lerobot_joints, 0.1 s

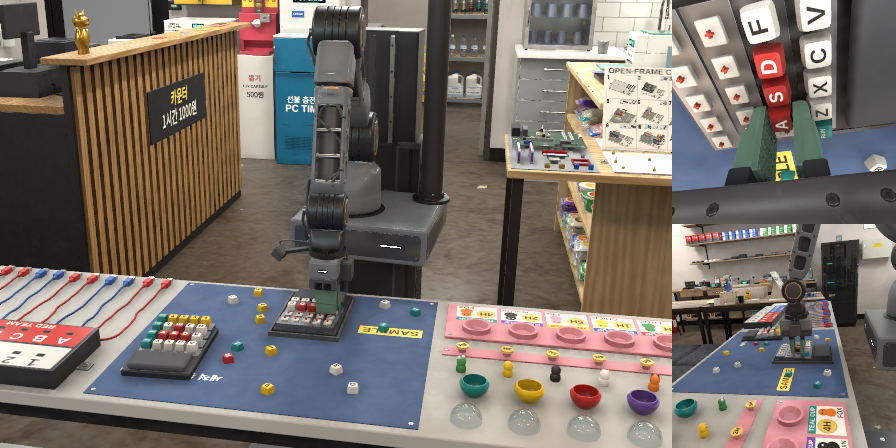R joints -8 33 130 0 17 92, 393 45 37, 0 0 -100, -100 -9 0, 17. Torso joints 462. Base. Camera 1700 434 651, -91 -26 -31, -28 96 0
{"j1.pos": -7.7, "j2.pos": 33.3, "j3.pos": 129.7, "j4.pos": 0.1, "j5.pos": 16.9, "j6.pos": 92.2, "grip.pos": 18, "t1.pos": 462.1, "forward.pos": 0.0, "left.pos": 0.0, "turn_left.pos": 0.0}

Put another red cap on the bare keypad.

{"j1.pos": -7.7, "j2.pos": 33.3, "j3.pos": 129.7, "j4.pos": 0.0, "j5.pos": 16.9, "j6.pos": 92.8, "grip.pos": 29, "t1.pos": 462.0, "forward.pos": 0.2, "left.pos": 0.0, "turn_left.pos": 0.0}
